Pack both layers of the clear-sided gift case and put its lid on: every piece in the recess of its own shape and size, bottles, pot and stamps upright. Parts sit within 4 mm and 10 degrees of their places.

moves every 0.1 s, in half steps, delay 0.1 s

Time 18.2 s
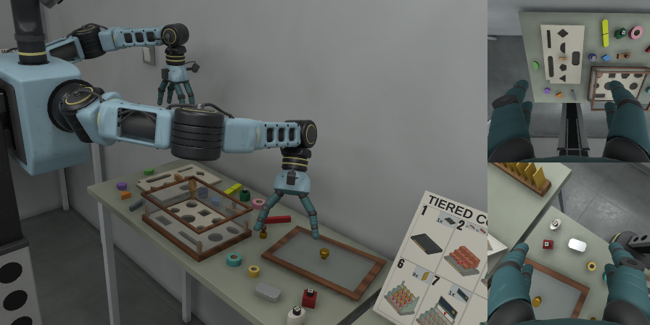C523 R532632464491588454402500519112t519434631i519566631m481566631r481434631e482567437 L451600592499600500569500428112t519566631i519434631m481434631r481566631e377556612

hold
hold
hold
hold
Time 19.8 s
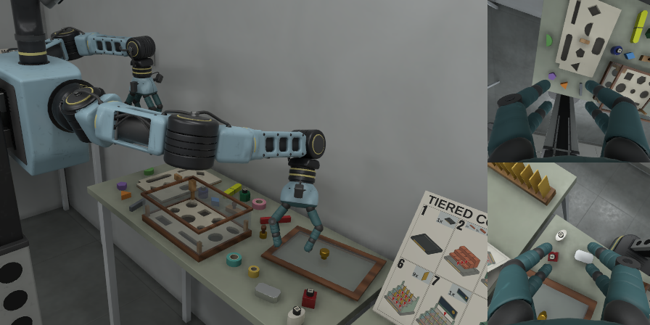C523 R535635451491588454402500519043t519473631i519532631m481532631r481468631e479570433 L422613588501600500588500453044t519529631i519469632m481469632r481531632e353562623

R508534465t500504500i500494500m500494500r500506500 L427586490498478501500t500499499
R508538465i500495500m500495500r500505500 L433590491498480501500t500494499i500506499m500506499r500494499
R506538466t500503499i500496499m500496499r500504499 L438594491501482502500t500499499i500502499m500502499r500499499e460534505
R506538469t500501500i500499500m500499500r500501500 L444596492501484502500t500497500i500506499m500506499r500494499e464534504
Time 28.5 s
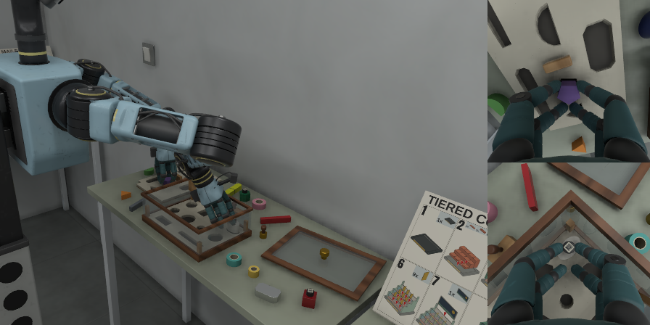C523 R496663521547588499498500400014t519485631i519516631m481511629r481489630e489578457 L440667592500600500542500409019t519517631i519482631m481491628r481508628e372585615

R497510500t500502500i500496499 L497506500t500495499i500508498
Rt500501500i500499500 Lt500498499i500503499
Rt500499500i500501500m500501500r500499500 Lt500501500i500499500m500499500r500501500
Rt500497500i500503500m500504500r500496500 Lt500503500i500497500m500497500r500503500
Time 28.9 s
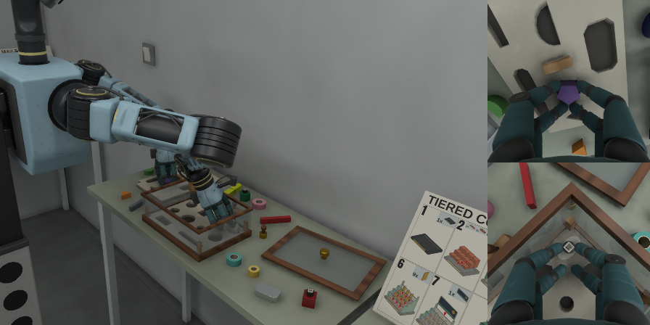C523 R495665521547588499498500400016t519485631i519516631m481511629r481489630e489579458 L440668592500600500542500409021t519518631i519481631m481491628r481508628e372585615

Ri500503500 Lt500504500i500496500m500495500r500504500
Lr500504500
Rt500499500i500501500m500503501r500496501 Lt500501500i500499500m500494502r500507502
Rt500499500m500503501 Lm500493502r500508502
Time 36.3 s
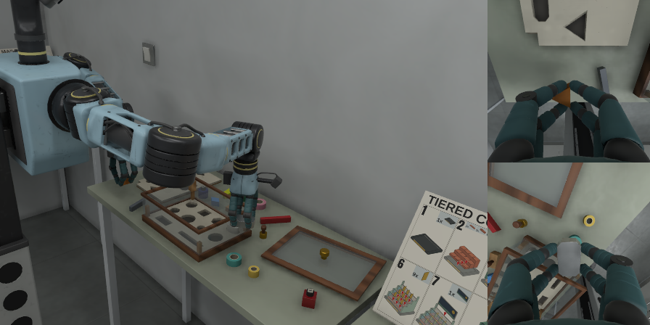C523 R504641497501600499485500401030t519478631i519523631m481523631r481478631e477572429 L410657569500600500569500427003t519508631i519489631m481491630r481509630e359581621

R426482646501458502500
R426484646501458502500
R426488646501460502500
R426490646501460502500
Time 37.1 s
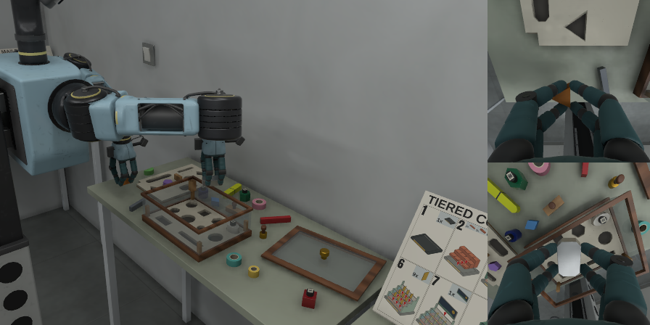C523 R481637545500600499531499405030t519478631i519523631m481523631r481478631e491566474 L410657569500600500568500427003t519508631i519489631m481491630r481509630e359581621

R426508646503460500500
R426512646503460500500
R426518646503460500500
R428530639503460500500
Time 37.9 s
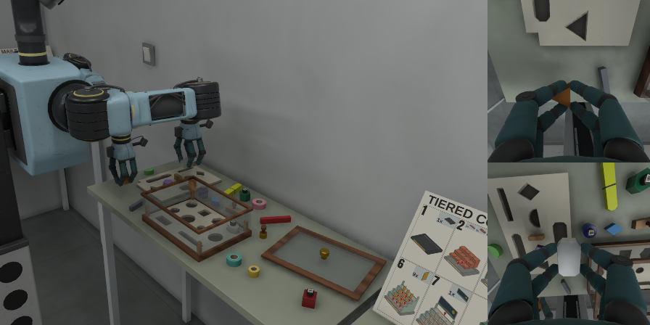C523 R460648588500600498567499426030t519478631i519523631m481523631r481478631e474576516 L410658569500600500569500427003t519508631i519489631m481491630r481509630e359581621

R495590507
R499570498
R500544497
R499526498
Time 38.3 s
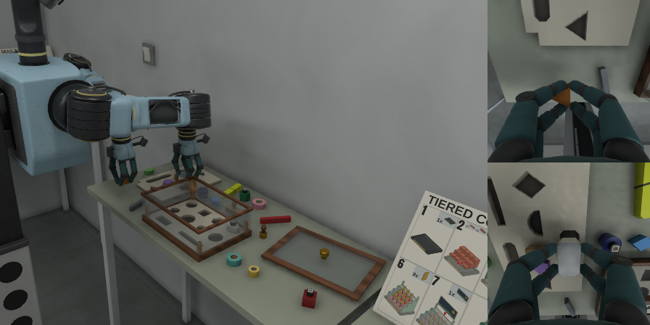C523 R459662590500600499569499427030t519478631i519523631m481523631r481478631e471583519 L410657569500600500569500427003t519508631i519489631m481491630r481509630e359581621

hold
hold
R500500497
hold
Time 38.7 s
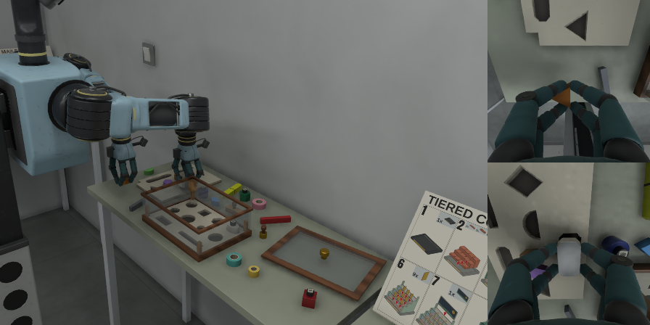C523 R459665590500600500569500427030t519478631i519523631m481523631r481478631e470584519 L410657569500600500569500427003t519508631i519489631m481491630r481509630e359581621

hold
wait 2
R502498496 L502500496
hold
hold
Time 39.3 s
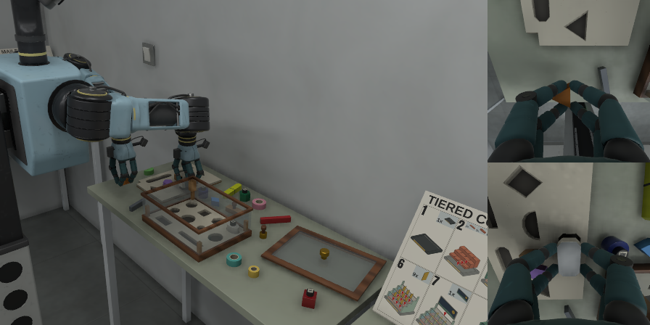C523 R460665590500600500568500427030t519478631i519523631m481523631r481478631e471584518 L410658569500600500568500427003t519508631i519489631m481491630r481509630e359581621

hold
hold
R500502497 L497498497
R500504497
R500508497
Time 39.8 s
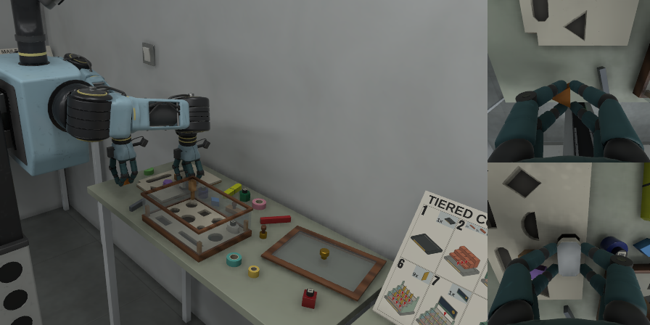C523 R460665590500600500568500427030t519478631i519523631m481523631r481478631e471584518 L410658569500600500569500427003t519508631i519489631m481491630r481509630e359581621

R500510497
R500512497502498499500
R500512497
R500510497
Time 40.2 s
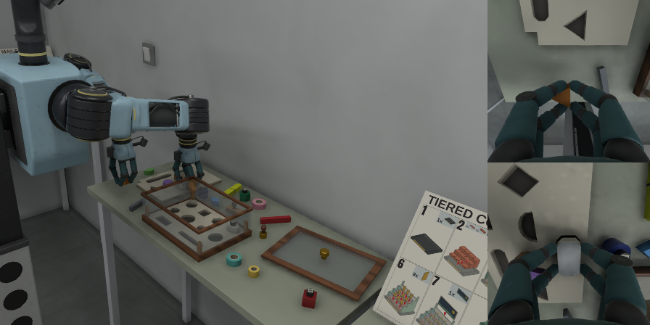C523 R460667590500600500569500428030t519478631i519523631m481523631r481478631e470585518 L410657569500600500569500427003t519508631i519489631m481491630r481509630e359581621

Rt500504499i500493498m500493498r500508498
R500504497t500501500i500498500m500498500r500503500
Rt500499500i500501500m500501500r500499500
R499500498t500497500i500503500m500503500r500497500
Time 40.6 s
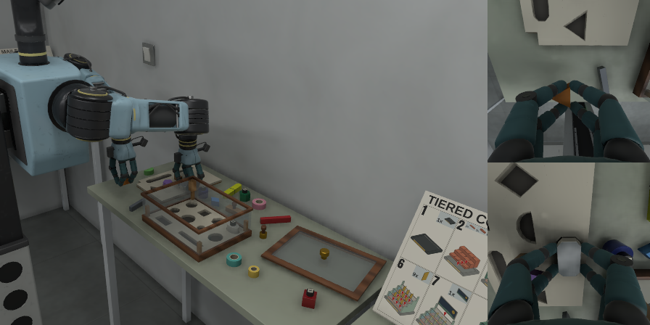C523 R460668590501600500569500428032t519477631i519524631m481524631r481477631e470586518 L410657569500600500569500427003t519508631i519489631m481491630r481509630e359581621

Rt500496500i500504500m500504500r500495500
R499500498r500496500
hold
Rr500497500
Rr500497500
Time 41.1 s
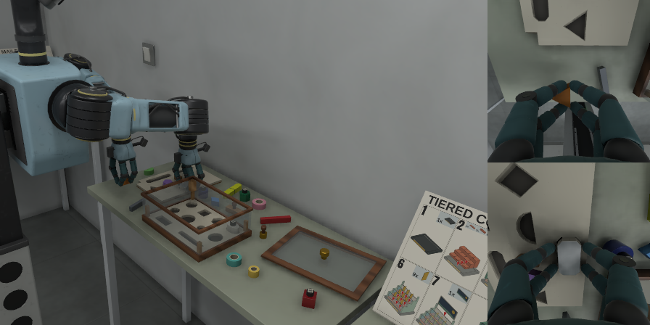C523 R460668590500600500569500428039t519473631i519528631m481528631r481473631e470586519 L410657569500600500569500427003t519508631i519489631m481491630r481509630e359581621

hold
R499498498t500495500i500504500m500504500r500492500
R499496498t500494500r500492500
Rt500494500m500504500
R500492497t500498500i500502500r500499500
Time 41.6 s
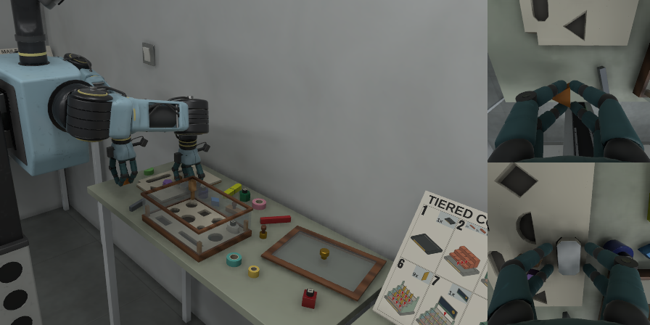C523 R460668590501600500569500428047t519468631i519531631m481531631r481466631e470586519 L410657569500600500569500427003t519508631i519489631m481491630r481509630e359581621

R500488497 L503498500
R500474497 L518492509e510490497
R502460496r500501500 L536488519e516484497
R516450492500496500500 L562492535
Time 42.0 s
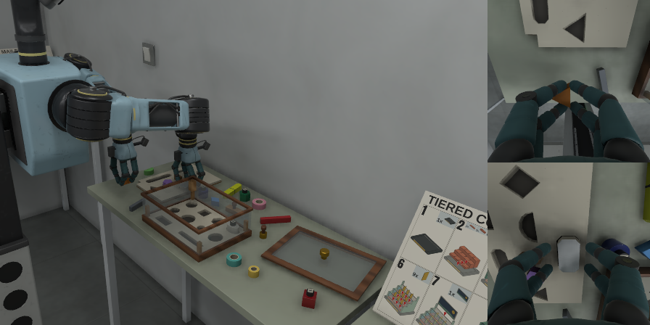C523 R460665590501600500569500428049t519467631i519532631m481532631r481467631e471584518 L413657570500600500569500427003t519508631i519489631m481491630r481509630e360580621

R534448482498490501500t500505500i500495500m500495500r500506500 L584500545
R564452474498482501500r500510500 L594516552
R586460463498474501500t500505500i500495500m500495500r500505500 L593528550502502499500m500504498r500497499
R610470454500468500500t500505500i500495500m500495500r500505500 L571538540i500506498m500505498r500496499
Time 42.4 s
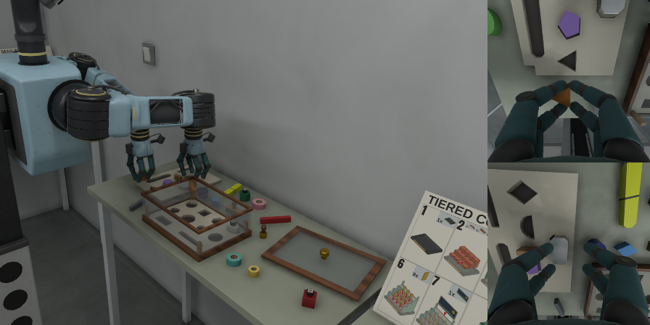C523 R469657586500600500575500434040t519472631i519528631m481528631r481473631e476579513 L427659578499600499568500427003t519508631i519489631m481491630r481509630e367581619

R625478447500464500500t500505500i500495500m500495500r500503500 L547540526t500496498i500507497m500506497
R632484443500462500500t500502499i500496499m500495499r500505499 L523532512r500495498
R631492445500462500500t500505499i500491498m500490498r500510498 L509520505m500505498
R619500449500464500500t500501500i500497500m500497500r500502500 Lt500497499i500505498m500504498
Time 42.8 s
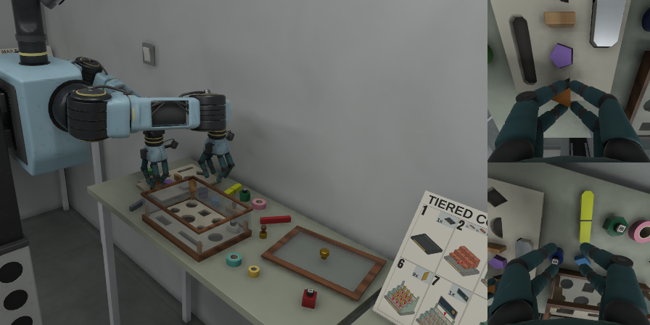C523 R490654578500600500587500451029t519477630i519522630m481522630r481479630e482578504 L433664582500600500568500427002t519508630i519490630m481492629r481509631e370583617

R603508455499470498500t500504500i500494499m500494499r500505499 L500504500m500503499r500496499
R576512466500476497500t500499501i500504501m500504501r500496501
R551516477500484497500i500504501
R530514486502490499500 Lr500496498
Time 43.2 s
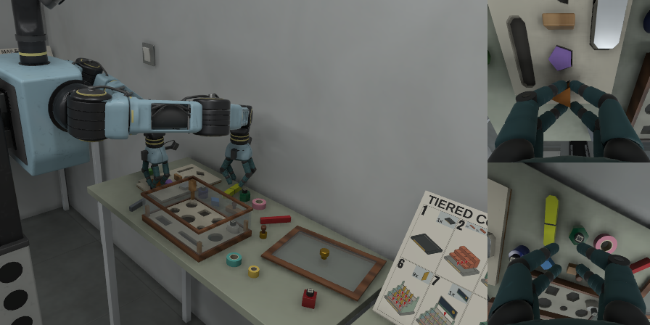C523 R505656572500600500594500465027t519478631i519521631m481521631r481479630e484580500 L434665582500600500568500427002t519508631i519490630m481491630r481509631e370584617

R516510492
R506504495500498500500
hold
hold
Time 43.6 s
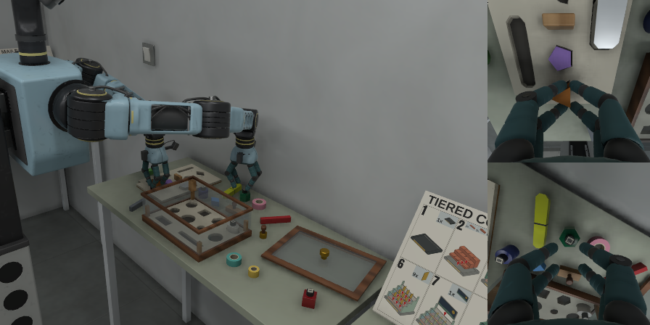C523 R507657571500600500594500467030t519477631i519523631m481523631r481477631e484581500 L434665582500600500568500427002t519508631i519490630m481491630r481509630e370584617

hold
hold
hold
R497498500
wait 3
R500508500 L493500498
R503516500 L490502498
R503524500 L490504498
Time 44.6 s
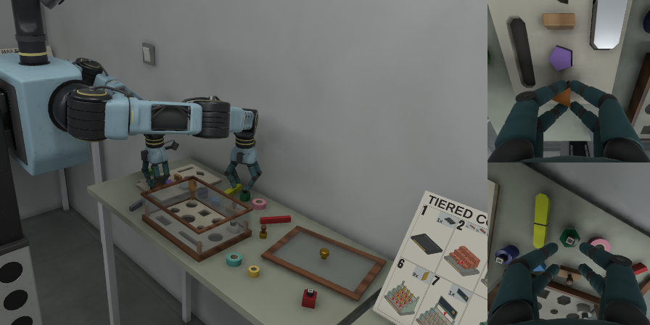C523 R507658571500600500594500467030t519477631i519523631m481523631r481477631e483581501 L433665582500600500568500427002t519508631i519490630m481491630r481509630e370584617

R500528500 L494504499
R499526498 L497506500
R497524497t500505500i500495500m500495500r500504500 L499510498
R497518497 L499512498
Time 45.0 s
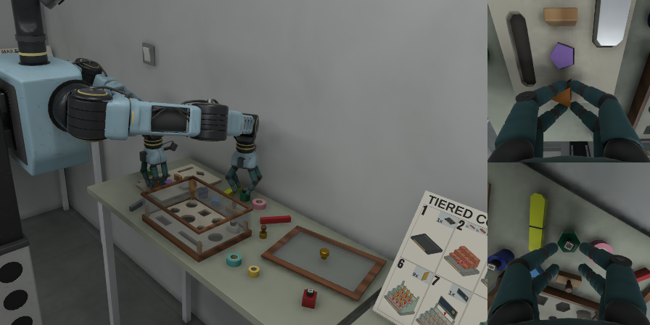C523 R508663571500600500594500467029t519477631i519523631m481523631r481477631e482584503 L432666582500600500568500427002t519508631i519490630m481491630r481509630e370584617

R496512498t500505500i500495500m500495500r500504500 L499512498
R497506500t500505500i500495500m500495500r500504500 L499510498
Rt500501500i500499500m500495500r500504500 Lt500498499i500503499m500503499r500497499
Rr500504500 L497504500t500499500i500501500m500501500r500499500
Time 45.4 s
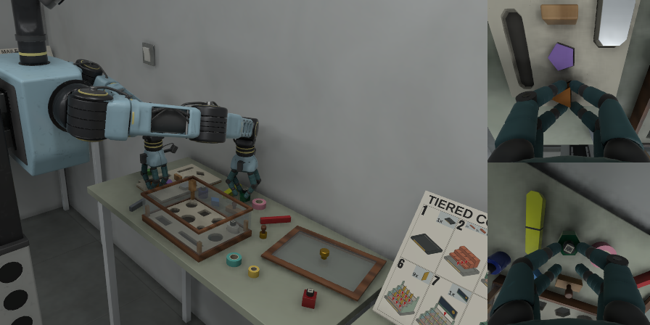C523 R507664571500600500594500467021t519482632i519519632m481517631r481482631e482585503 L433668582500600500568500427002t519508631i519490630m481491630r481509630e370585616

R499502498t500503499i500495498m500497499r500502499 Lt500501500i500499500m500499500r500501500
Rt500507498i500490497m500494497r500506498 Lt500503500i500497500m500497500r500503500
Rt500508497i500488496m500492496r500507497 Lt500505500i500495500m500495500r500505500
Rm500494497 Lt500507500i500494500m500492500r500506500
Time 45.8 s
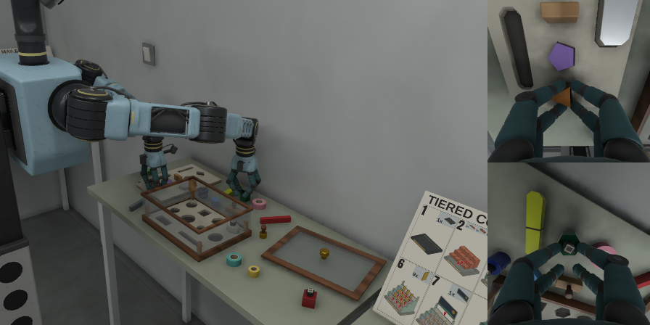C523 R507665571500600500594500467021t519482631i519519631m481511629r481487630e482585503 L432668582500600500568500427007t519510631i519487631m481489630r481511631e370586616

Li500494500m500492501
Rm500499500 Li500495500m500494501
Li500500501m500499500
L499498498i500502500m500501500
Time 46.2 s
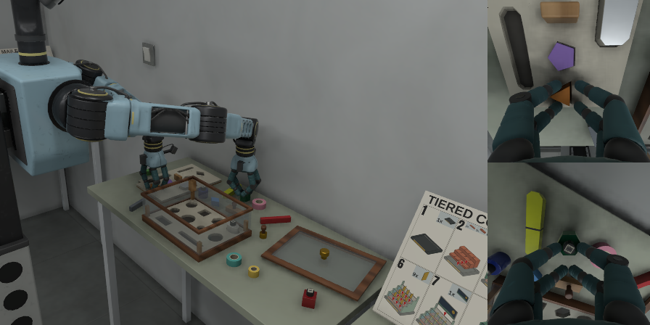C523 R507665571500600500594500467021t519482631i519519631m481507628r481491628e482585503 L432668582500600500568500427019t519516631i519481631m481482631r481516631e370585616

Lt500504500i500498500m500498500r500504500
R497496497 L499496498
R496490498 L499496498
R490474498 L499494498
R485458497 L499490498i500501500
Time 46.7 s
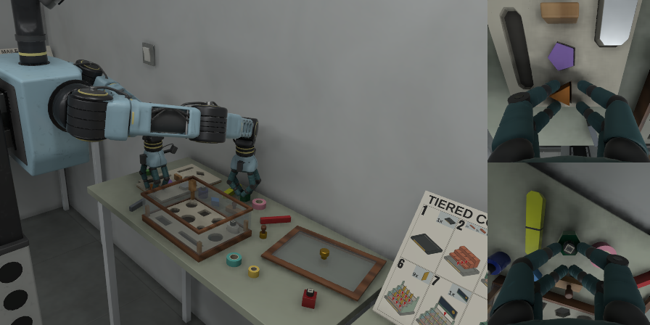C523 R507664571500600500594500467021t519482631i519519631m481507628r481491628e482584502 L433668582500600500568500427025t519520631i519479631m481480631r481520631e370585616

R477442491500504500500e515462477 L496478493500498500500i500501500
R471432480500506500500 L492466484500496500500
R462420464500512500500 L488458466500488500500
R454414444500516500500 L481458448500482500500
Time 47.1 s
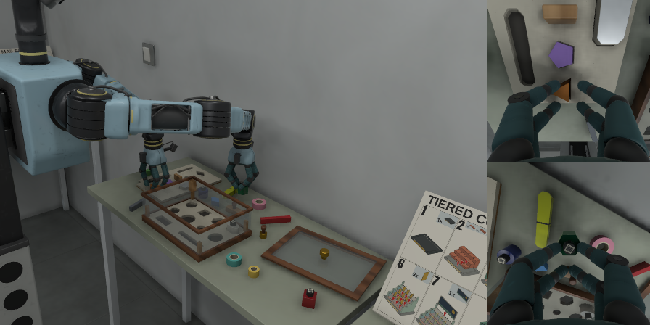C523 R504655570500600501594500465021t519482631i519519631m481507628r481491628e486577497 L432664580500600500569500428024t519520631i519480631m481480631r481520631e370583617

R447412419498522501500 L472464428500474500500
R443416396498528501500 L466472411500468500500
R441426378498534501500 L464482405500466500500
R442438366498538501500 L465492407498466501500
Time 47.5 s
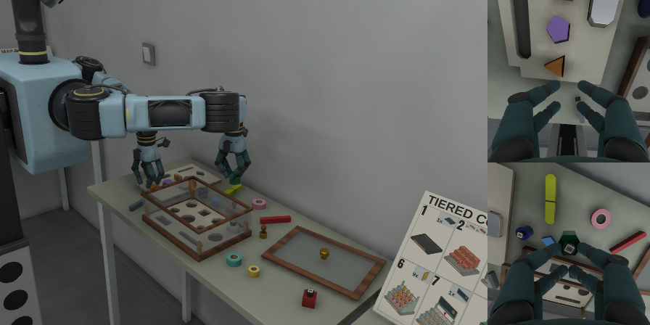C523 R496641557501600501588500453021t519482631i519519631m481507628r481491628e491569479 L428659569500600500579500439024t519520631i519480631m481480631r481520631e372583616

R446452358497542503500 L472502425498472501500
R451472362497542503500 L478508445498478501500
R465520394497536503500e487506405 L486508467
R479568434497526503500e492518452 L492506481500494500500
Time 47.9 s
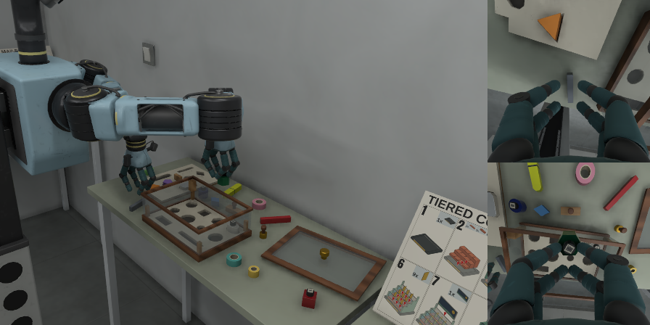C523 R487634534501600501575500434021t519482631i519519631m481507628r481491628e489567457 L424659557500600500588500452024t519520631i519480631m481480631r481520631e376585613

R492598471 L495504491
R496602493498506501500 L497502497500498500500
R496584498 L497502500
R496562498
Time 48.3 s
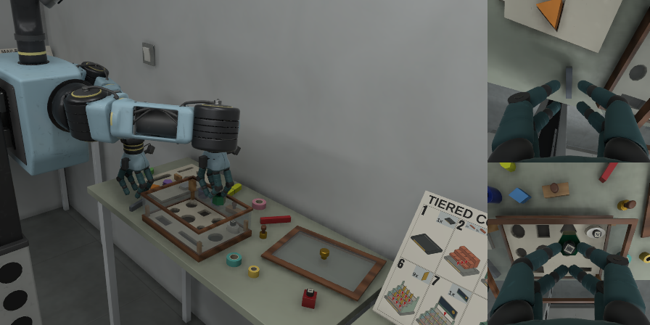C523 R486649529500600500570500428021t519482631i519519631m481507628r481491628e490572456 L423660555500600500589500453024t519520631i519480631m481480631r481520631e376586612

R497538497
R496520498
R497508500
hold
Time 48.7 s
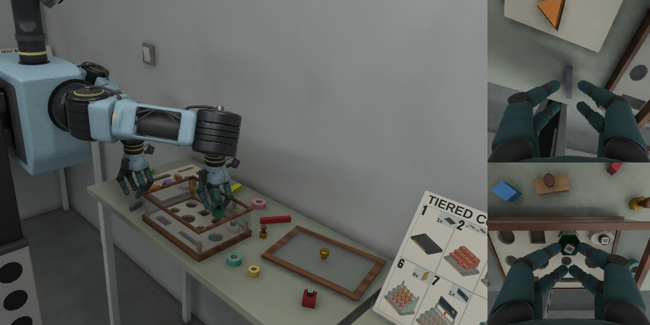C523 R486655529500600500569500428021t519482631i519519631m481507628r481491628e490574457 L423660555500600500589500454024t519520631i519480631m481480631r481520631e377586612

hold
R497500500
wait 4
L497498503
hold
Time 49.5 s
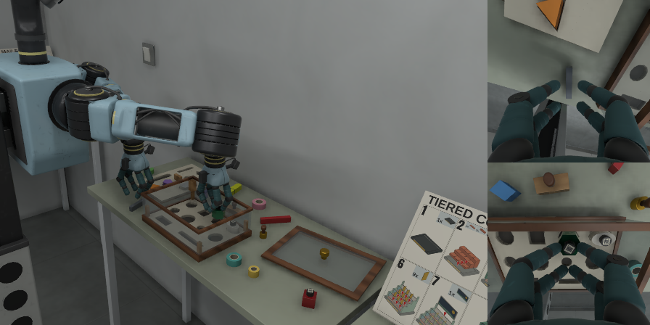C523 R486656529500600500569500428021t519482631i519519631m481507628r481491628e490574457 L423660555500600500589500454024t519520631i519480631m481480631r481520631e376586612

hold
L496500501
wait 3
R497504503 L497512500
R497510503 L498524501499500498500
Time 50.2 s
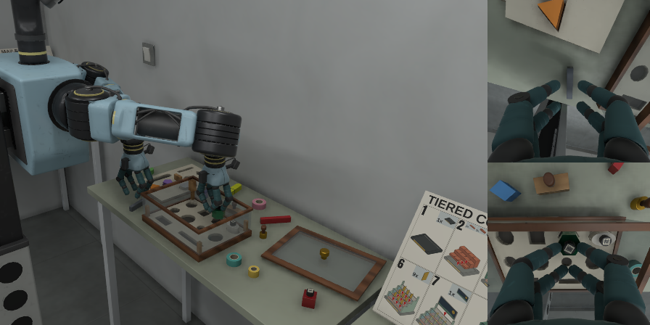C523 R486656529500600500569500428021t519482631i519519631m481507628r481491628e490574457 L423660555500600500589500454024t519520631i519480631m481480631r481520631e376586613

R497516503 L498536501
R497516503 L498540501
R497516500 L497540500
R497514500 L497534500t500495500i500505500m500505500r500496500
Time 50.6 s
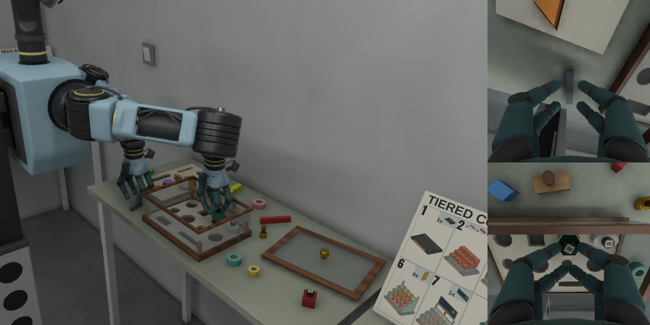C523 R486659529500600500569500428021t519482631i519519631m481507628r481491628e490575459 L423665555500600500589500454024t519520631i519480631m481480631r481520631e376589612

R497514500 L496526498t500491500m500509500
R497514500 L497518500t500496500i500505500m500504500r500496500
R497512500 Lt500496500i500505500m500504500r500496500
R497510500 L497504500t500497500i500504500m500504500r500496500
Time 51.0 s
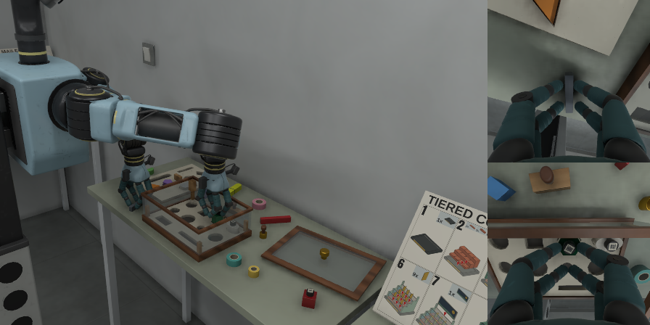C523 R486661529500600500569500428021t519482631i519519631m481507628r481491628e490576459 L423670555500600500589500454013t519514631i519485631m481485631r481516631e376591611

Rt500505498i500492497m500504501r500496501 Li500503500r500496500
Rt500498500i500499499m500511503r500490503 Lt500499499i500503499m500502499r500498499
Rt500494500i500504500m500516503r500486503 Lt500496498i500508496m500506497r500494497
Rr500488502 Lt500495497i500510495m500508496r500492496
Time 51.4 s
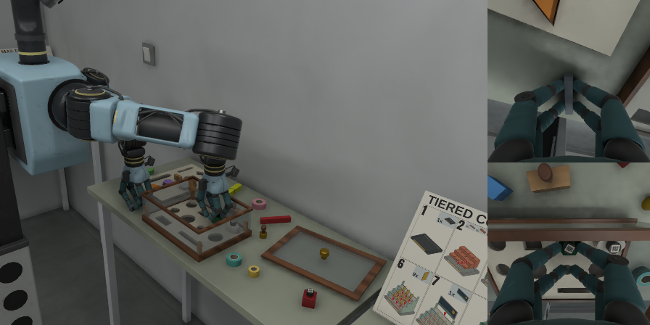C523 R486662529500600500569500428019t519482631i519518630m481513630r481486630e490576459 L423670555500600500589500454010t519513631i519487631m481488631r481514631e376591611

Rt500495500i500507501m500508501 Li500509496
Lt500495498i500508497
Ri500502500 Lr500493498
Rt500497500i500503500m500504500r500497500
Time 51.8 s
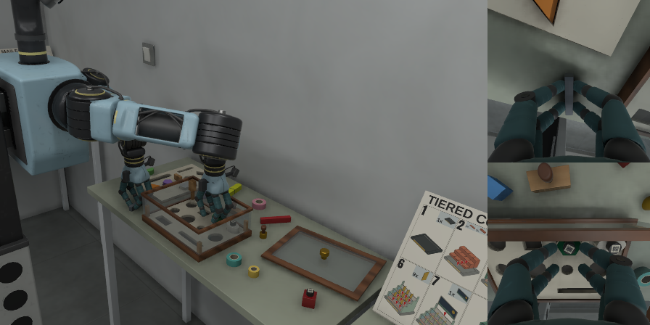C523 R486662529500600500569500428032t519476631i519524631m481523631r481476631e490576459 L423670555500600500589500454008t519512630i519488630m481489630r481513630e376591611

hold
R497496500
R497492500m500501500 L498494501
R497488500t500494500i500506500m500506500r500494500 L498488501
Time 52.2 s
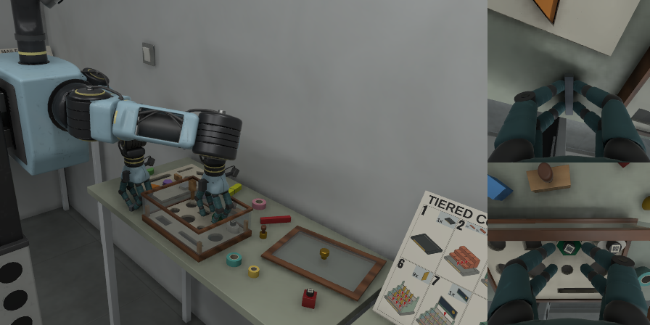C523 R486662529500600500569500428037t519473631i519526631m481526631r481474631e490576459 L423670555500600500589500454008t519512630i519488630m481489630r481513630e376591611

R497474500t500489500i500511500m500511500r500489500 L498474501
R497458500 L501460507
R498438501r500493500 L508452522500504500500e496464514
R498424501 L516450544500506500500e488462517
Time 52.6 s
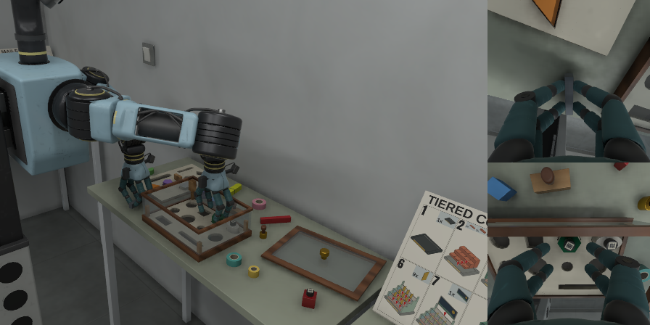C523 R486658529500600500570500428056t519463631i519536631m481536631r481465631e490574458 L423666556500600500589499454008t519512630i519488630m481489630r481513630e375588612

R506408508500498500500 L527454568500510500500
R518404519500492500500e499464506 L536460592500512500500
R548426546500480500500 L546468613500516500500
R578458576497468500500 L553472630500518500500
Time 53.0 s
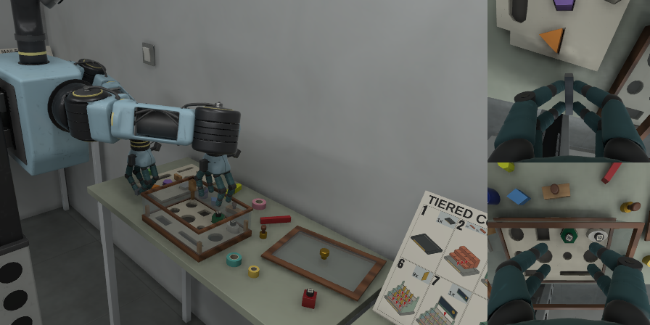C523 R488643531500600501571500430059t519462631i519537631m481537631r481463631e490569457 L428659567500600500586500449008t519512630i519488630m481489630r481513630e371583616

R600492597497460500500 L557480639502518499500
R608518603499456498500 L558486644502518499500
R605538600502456499500 L560494645502518499500
R596554592503460497500 L558498644502520499500
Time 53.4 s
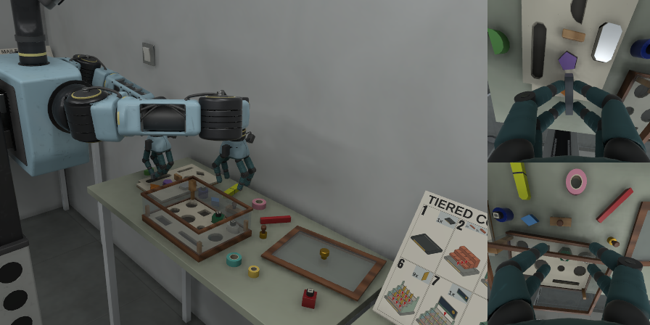C523 R504642546499600499585500447059t519462631i519537631m481537631r481463631e491570475 L438656590500600499580500440008t519512630i519488630m481489630r481513630e369580618

R578568573503466497500 L557506639502520499500
R558574555502474496500 L555514633502520499500
R535570533 L548524618502516499500
R518558516500492497500 L540532599503514497500
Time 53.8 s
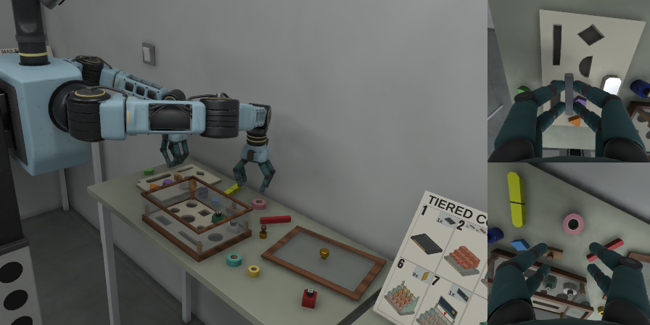C523 R517652558499600499593501464059t519462631i519537631m481537631r481463631e488578491 L448657613500600499573499431008t519512630i519488630m481489630r481513630e375582615

R507542505 L525538565
R502524499 L512540534
R497512500 L505532512
R496504498 L500522503503502500500
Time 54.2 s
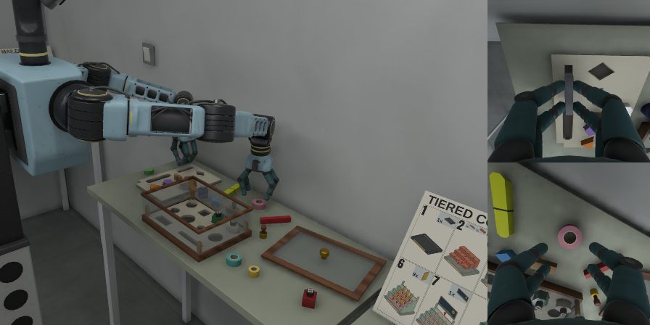C523 R519659560500600500594500466059t519462631i519537631m481537631r481463631e487581494 L452663624500600499569499428008t519512630i519488630m481489630r481513630e380586610

hold
L499504498
L499502498
hold
